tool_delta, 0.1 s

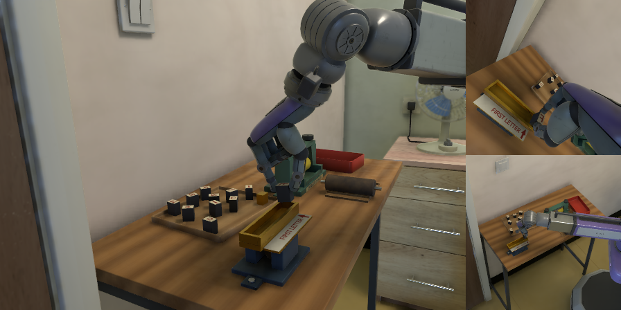R 68 179 538, 21 98 2, -85 17 50, 1, tips 15 32 122, 16 63 122, 7 32 70, -8 28 64, -16 31 56. Base. Camera 285, -1 24 97, 100 4 0

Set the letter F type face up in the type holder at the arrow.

R499501502500501500499t502512496i501488497m500500500r500500500l500500501 B500500500
